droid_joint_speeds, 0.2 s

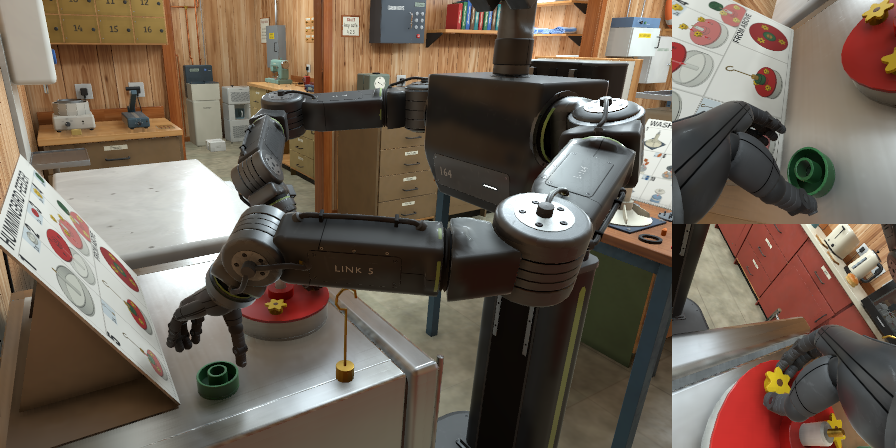R joints 87 37 -101 100 121 -59 -70, 432 -48 56, 1 2 -100, -49 87 2, 26, tips 13 21 104, 17 60 105, 3 60 105, -10 54 103, -23 55 91. L joints 74 28 -75 68 90 -57 -27, 634 84 61, 0 0 -100, -50 86 0, 74, tips 12 4 104, 17 -83 106, 3 -83 106, -11 -83 102, -23 -83 88. Torso joints 707. Base. Camera 756 639 443, -45 -82 -35, -88 48 1

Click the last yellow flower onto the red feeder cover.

[0.00, 0.00, 0.00, 0.00, 0.00, 0.00, 0.00, 0.66, -0.003, -0.067, 0.018, -0.002, 0.046, 0.008, -0.001, 0.026, 0.005, 0.000, 0.008, 0.000, 0.000, 0.008, 0.000, 0.00, 0.00, 0.00, 0.00, 0.00, 0.00, 0.00, 0.08, 0.000, 0.000, 0.000, 0.000, 0.000, 0.000, 0.000, 0.000, 0.000, 0.000, 0.000, 0.000, 0.000, 0.000, 0.000, 0.000, 0.000, 0.000, 0.00]
